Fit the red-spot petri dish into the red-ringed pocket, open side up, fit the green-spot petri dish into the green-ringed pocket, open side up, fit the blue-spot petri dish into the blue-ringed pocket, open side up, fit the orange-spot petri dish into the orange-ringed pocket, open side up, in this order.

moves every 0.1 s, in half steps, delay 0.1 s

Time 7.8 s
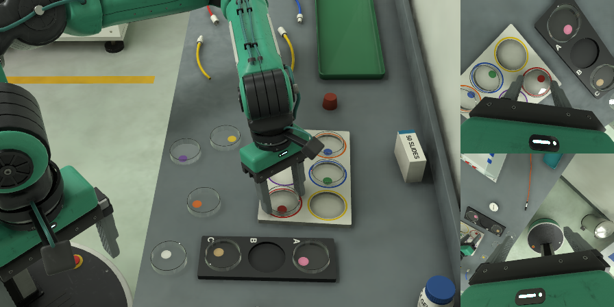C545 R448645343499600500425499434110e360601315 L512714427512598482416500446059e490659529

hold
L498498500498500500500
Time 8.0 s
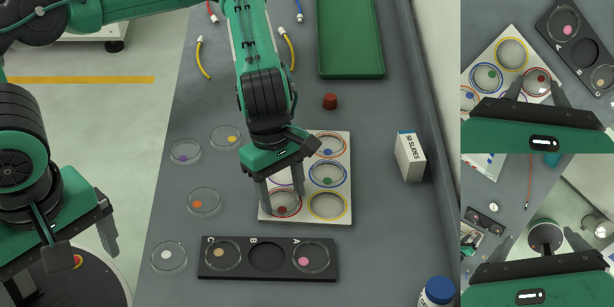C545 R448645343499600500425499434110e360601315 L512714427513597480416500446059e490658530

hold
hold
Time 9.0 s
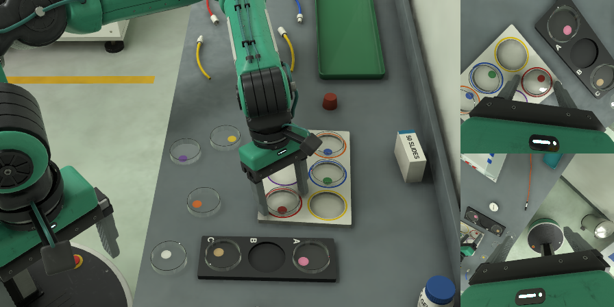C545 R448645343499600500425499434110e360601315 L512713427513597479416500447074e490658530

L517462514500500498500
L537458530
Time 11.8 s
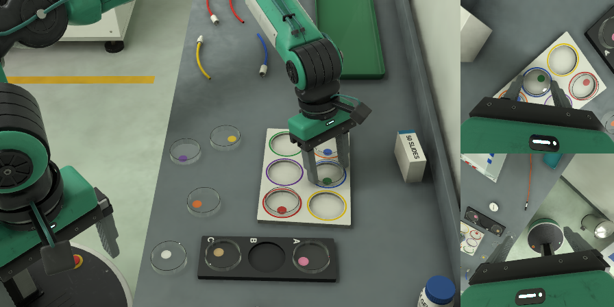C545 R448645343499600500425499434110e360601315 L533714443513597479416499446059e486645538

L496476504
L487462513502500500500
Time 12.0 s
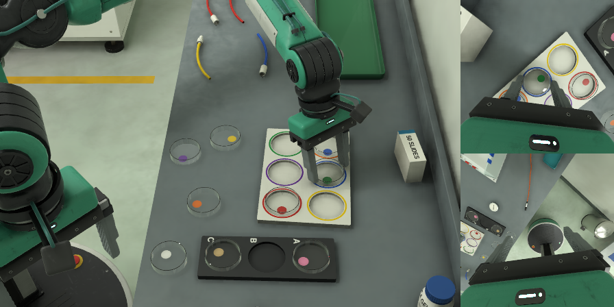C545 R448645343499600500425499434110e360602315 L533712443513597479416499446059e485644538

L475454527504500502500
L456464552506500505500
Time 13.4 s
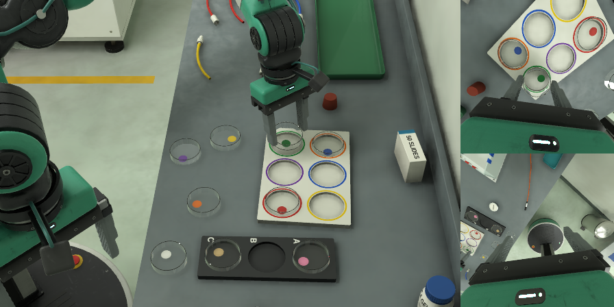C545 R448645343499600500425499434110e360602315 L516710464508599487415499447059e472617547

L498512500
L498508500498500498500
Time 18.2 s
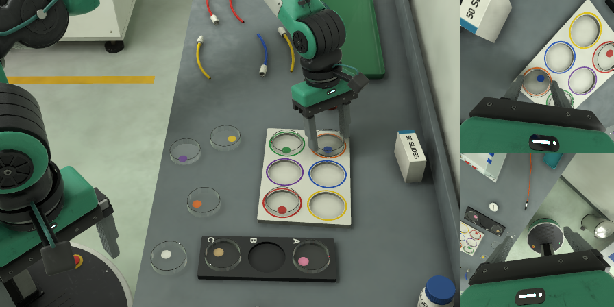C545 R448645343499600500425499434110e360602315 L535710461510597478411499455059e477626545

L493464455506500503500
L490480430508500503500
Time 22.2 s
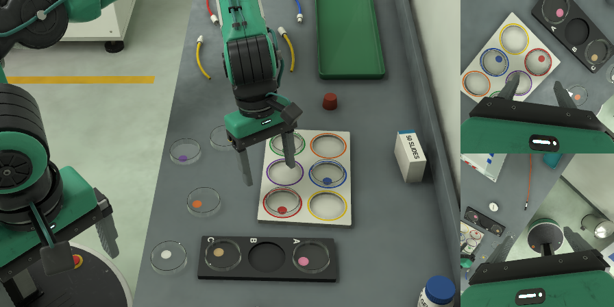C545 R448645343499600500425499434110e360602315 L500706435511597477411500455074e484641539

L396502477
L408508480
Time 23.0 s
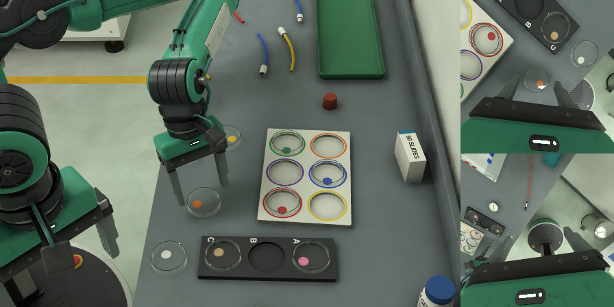C545 R448645343499600500425499434110e360602315 L477709430511597477411499455074e488654534

L498508502
L498518502502502500500
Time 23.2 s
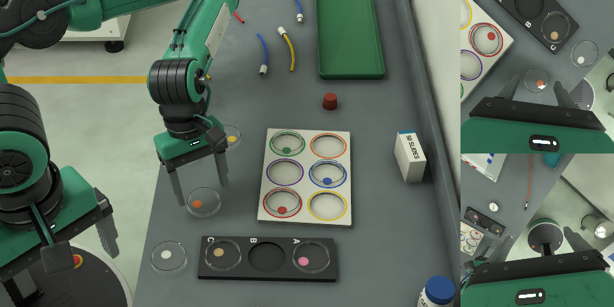C545 R448645343499600500425499434110e360602315 L477710430511597477410499455074e488654534

L498522502
L498520500500500500500
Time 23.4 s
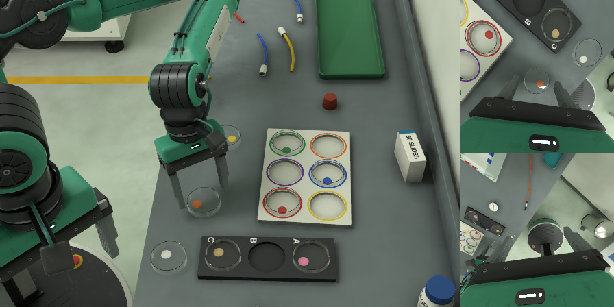C545 R448645343499600500425499434110e360602315 L477712430510597478410499456074e488656533

L498512500
L498504500
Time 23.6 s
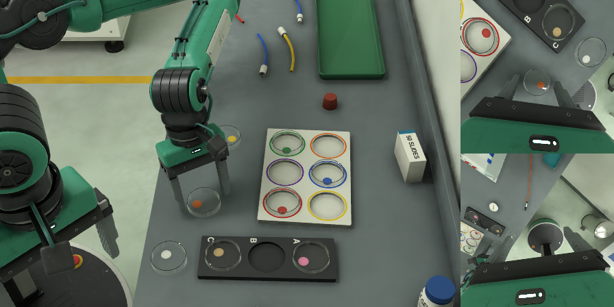C545 R448645343499600500425499434110e360602315 L477714430510597477410499456074e488656533

hold
hold
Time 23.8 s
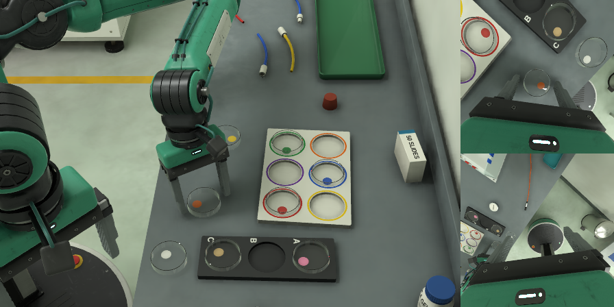C545 R448645343499600500425499434110e360602315 L477714430510597477410499456074e488656533

L498500502500500500481
hold
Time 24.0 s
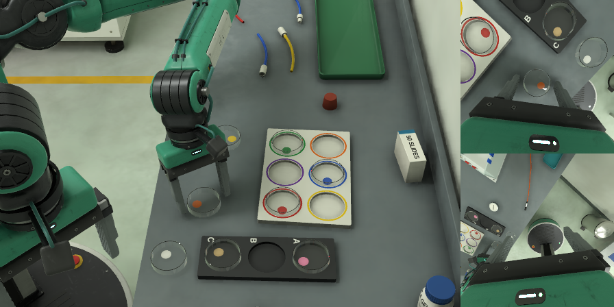C545 R448645343499600500425499434110e360602315 L477715430510597477410499456062e488656534

hold
L496498500
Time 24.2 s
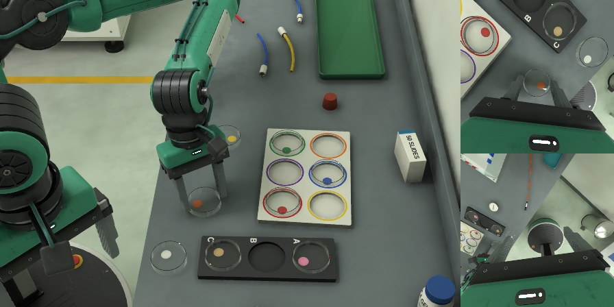C545 R448645343499600500425499434110e360602315 L477715430510597477410499456059e488656534

hold
hold
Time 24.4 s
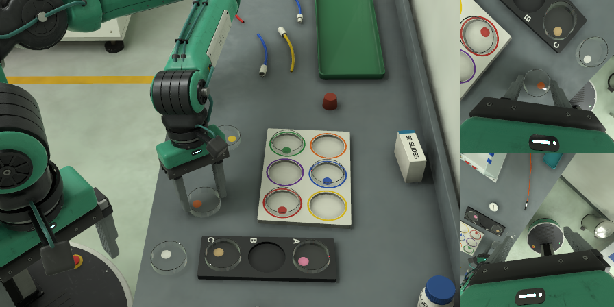C545 R448645343499600500425499434110e360602315 L477715430510597477410499456059e488656533

hold
L498488500
L500476502
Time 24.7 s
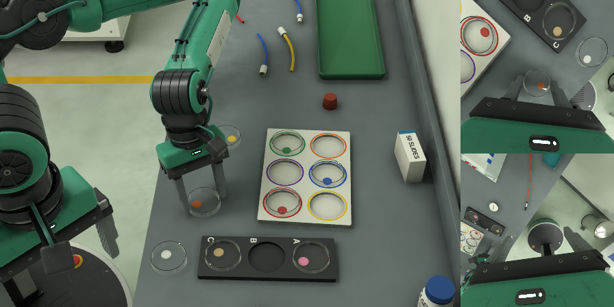C545 R448645343499600500425499434110e360602315 L477714430510597477410499456059e488656533

L507462507
L519454512502500500500
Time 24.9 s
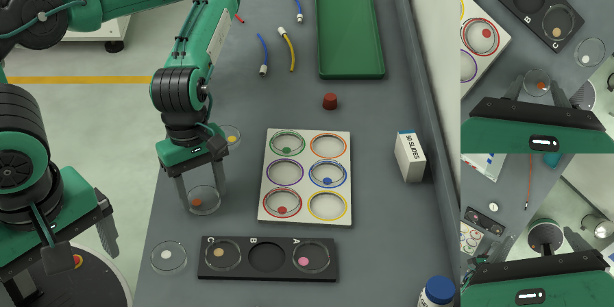C545 R448645343499600500425499434110e360602315 L477712430510597478410499456059e488653534

L545464527504500502500
L572478540504500502500
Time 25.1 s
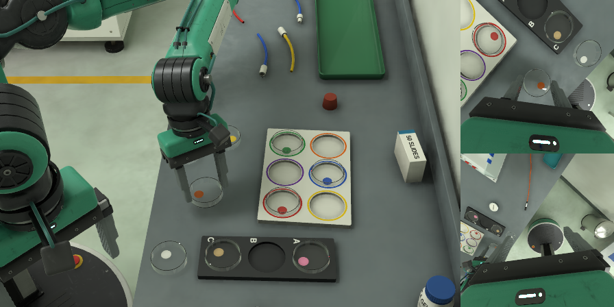C545 R448645343499600500425499434110e360602315 L480707432510597478410499456059e486647537

L585490548504500500500
L587496550504500500500
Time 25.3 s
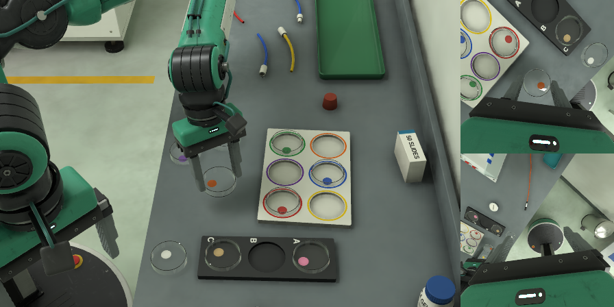C545 R448645343499600500425499434110e360602315 L489705436509598480410499456059e483637541

L587498550504500500500e478452520
L587496550504500500500
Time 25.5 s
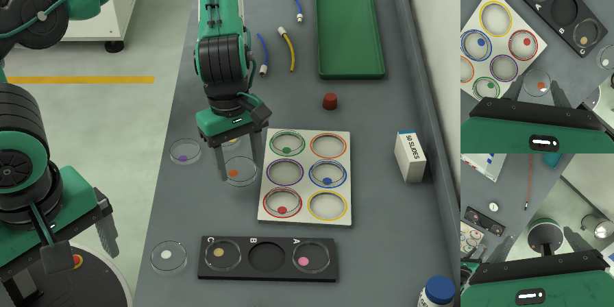C545 R448645343499600500425499434110e360602315 L499705442508598481410499456059e480631543

L587496548504500500500
L587498550504500500500
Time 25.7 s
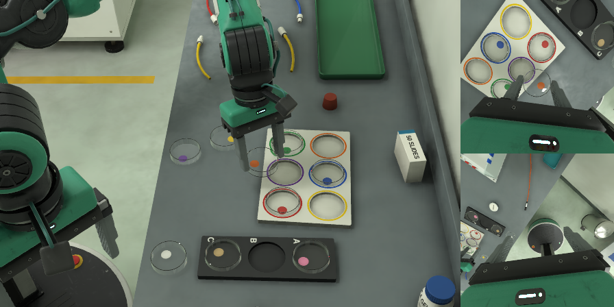C545 R448645343499600500425499434110e360602315 L508705447507598482410499456059e479628544

L587498550504500500500
L583500547504498500500
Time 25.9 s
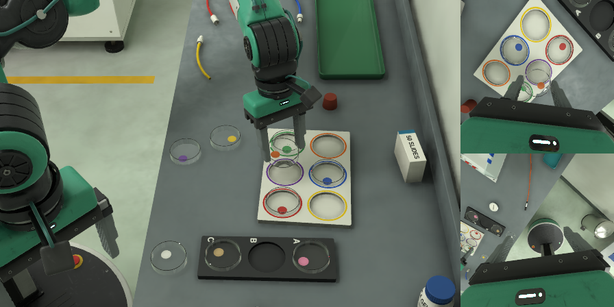C545 R448645343499600500425499434110e360602315 L518705452507598483410499456059e478627544

L576504543504498500500
L566508537504500500500
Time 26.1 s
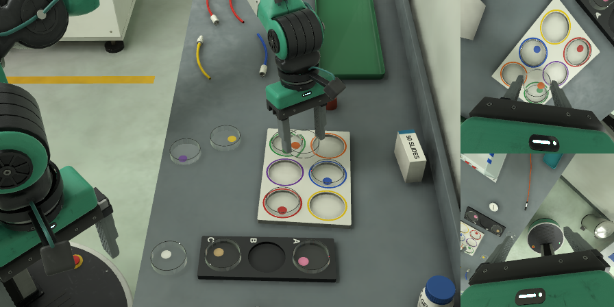C545 R448645343499600500425499434110e360602315 L527706457506599485410499455059e479628544

L543514527504500500500
L521516514
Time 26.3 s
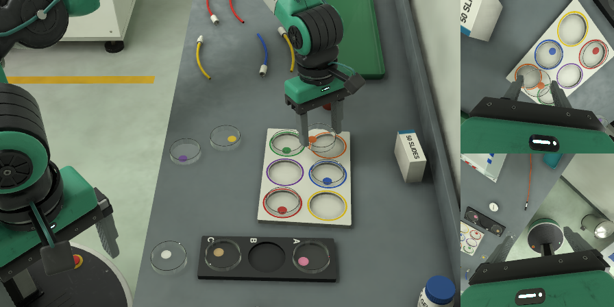C545 R448645343499600500425499434110e360602315 L534707461505599486410498456059e480630543

L506508505
hold
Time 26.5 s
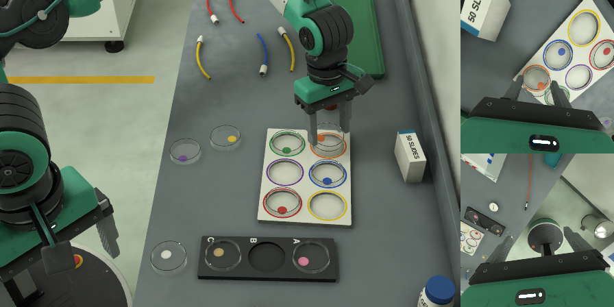C545 R448645343499600500425499434110e360602315 L536709462506599487410499456059e480630543

L496498500
hold
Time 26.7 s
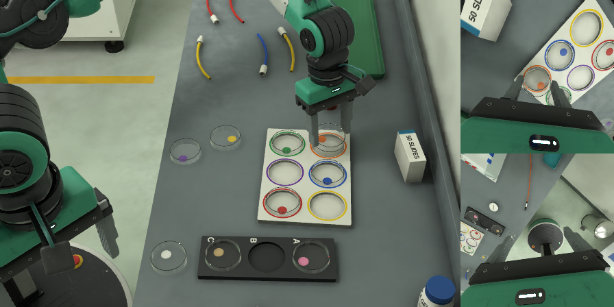C545 R448645343499600500425499434110e360602315 L536709462506599487410499456059e480630543

hold
hold
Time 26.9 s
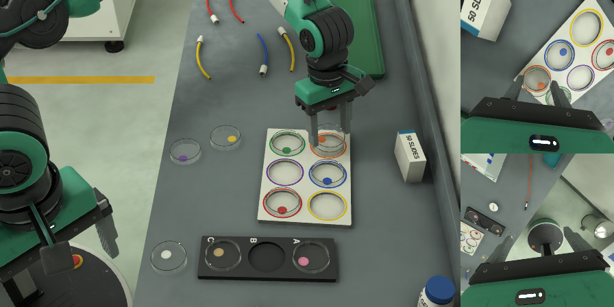C545 R448645343499600500425499434110e360602315 L536709462506599487410499456059e480630543

L498502500
L498508500
L498512500
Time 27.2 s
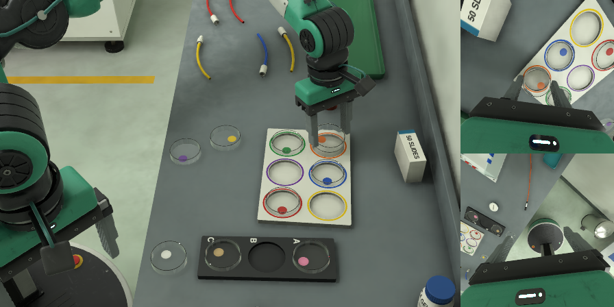C545 R448645343499600500425499434110e360602315 L536710462506599487410499456059e480631543

L498510500
L498506500498500500500
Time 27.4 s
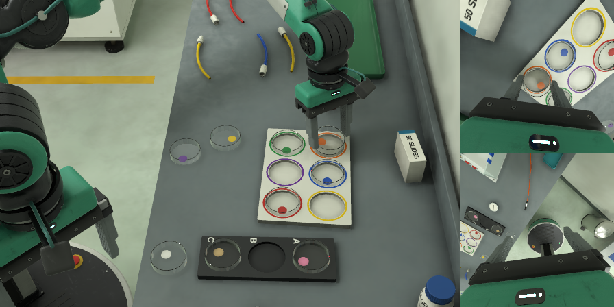C545 R448645343499600500425499434110e360602315 L536712462506599486410499456059e481632542

L498504498494500497500
L498504500490500495500
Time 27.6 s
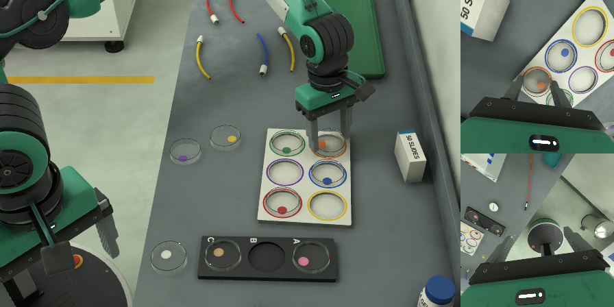C545 R448645343499600500425499434110e360602315 L536712461506599485410499455059e480631543

L496504502489500495500
L496502502490500495500
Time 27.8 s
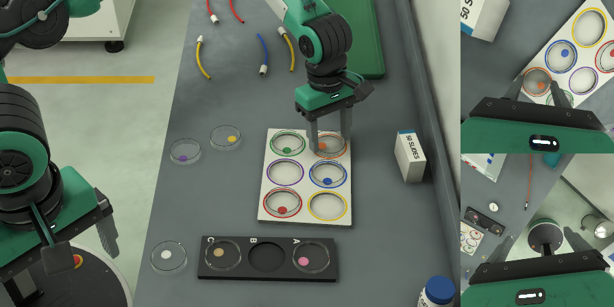C545 R448645343499600500425499434110e360602315 L536713461508598482410499455059e479629543

L498500502492500495500
hold
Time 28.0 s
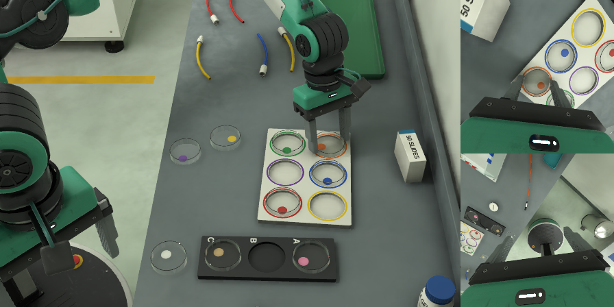C545 R448645343499600500425499434110e360602315 L536714462510597478410499455059e478627544

hold
hold
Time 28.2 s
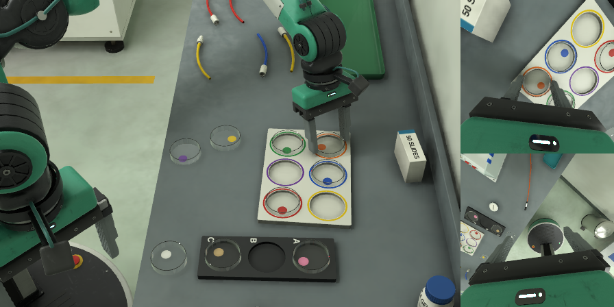C545 R448645343499600500425499434110e360602315 L536714462510597477410499455059e478627544

L498500502500500500515
hold
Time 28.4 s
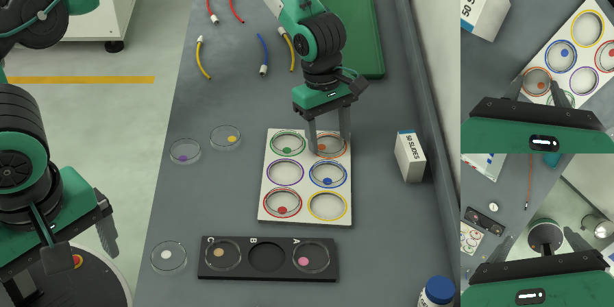C545 R448645343499600500425499434110e360602315 L536714462510597477410499455061e478627544

L498498500
hold
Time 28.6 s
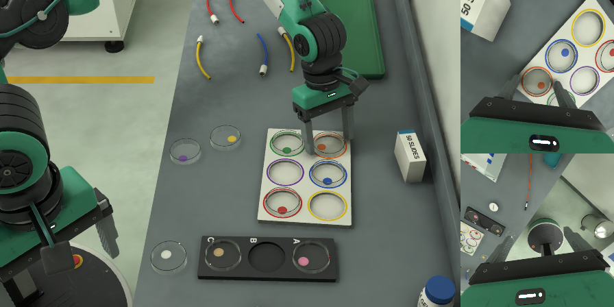C545 R448645343499600500425499434110e360602315 L536714462510597477410499455074e478627544

L496488500
L496476500
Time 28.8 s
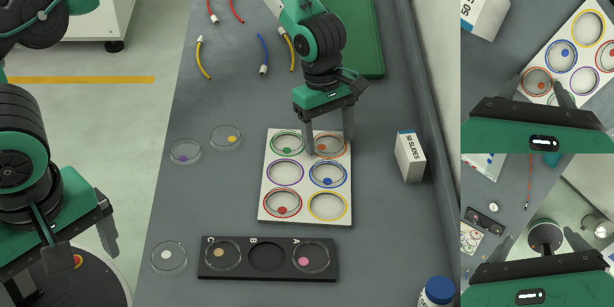C545 R448645343499600500425499434110e360602315 L536714462510597477410499455074e478626544

L498452500
L498426502
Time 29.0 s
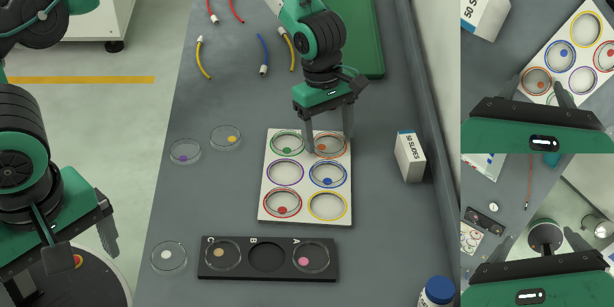C545 R448645343499600500425499434110e360602315 L536711462510597477410499455074e477625545

L496408500
L496402500
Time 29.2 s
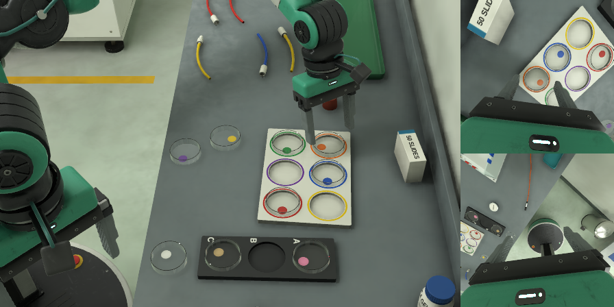C545 R448645343499600500425499434110e360602315 L536702462510597477411499455074e475622546

L498416500
L498442502
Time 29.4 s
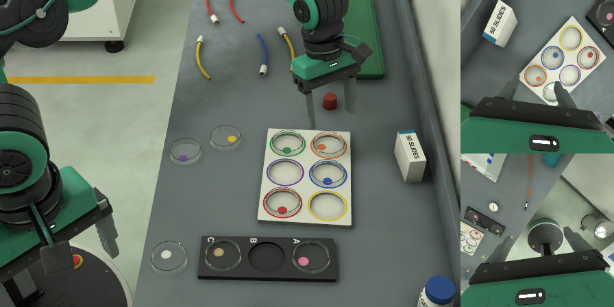C545 R448645343499600500425499434110e360602315 L536692461510597477410499456074e474620547

L498468500
L498486500
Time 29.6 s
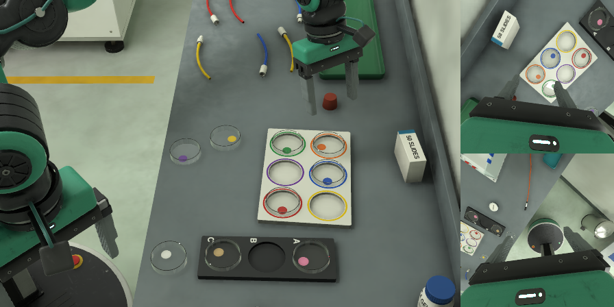C545 R448645343499600500425499434110e360602315 L535687462510597477410499456074e473619547

hold
hold
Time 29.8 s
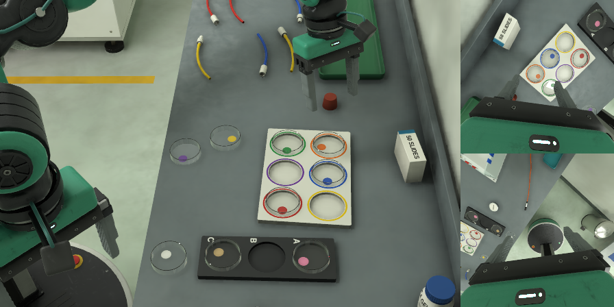C545 R448645343499600500425499434110e360602315 L536686462510597477410499456074e473619547

hold
hold
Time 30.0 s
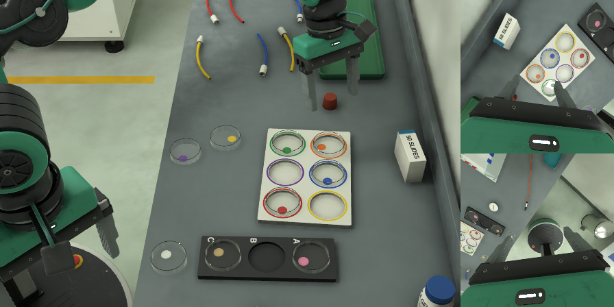C545 R448645343499600500425499434110e360602315 L536686462510597477410499456074e473619547

L496498502
hold
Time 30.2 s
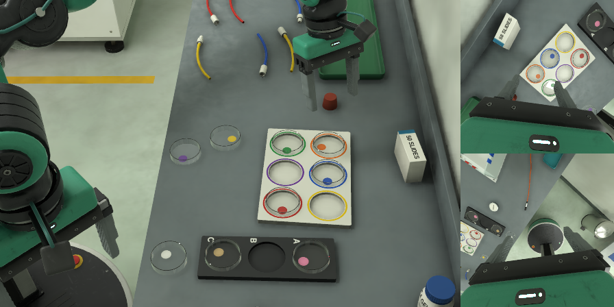C545 R448645343499600500425499434110e360602315 L536687462510597477410499456074e473619547

hold
L496496500
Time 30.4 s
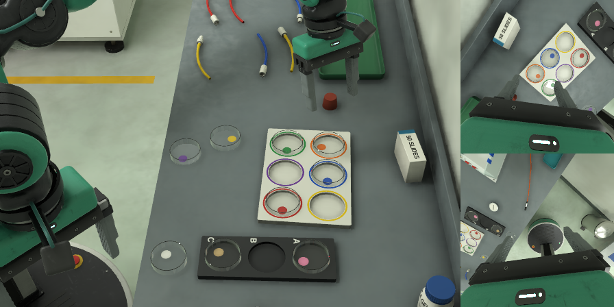C545 R448645343499600500425499434110e360602315 L535687462510597477410499456074e473619547

hold
hold
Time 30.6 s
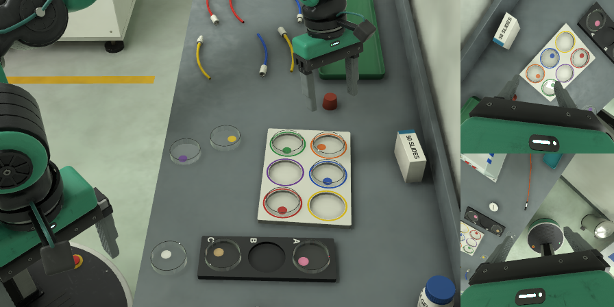C545 R448645343499600500425499434110e360602315 L535687462510597477410499456074e473619547

done
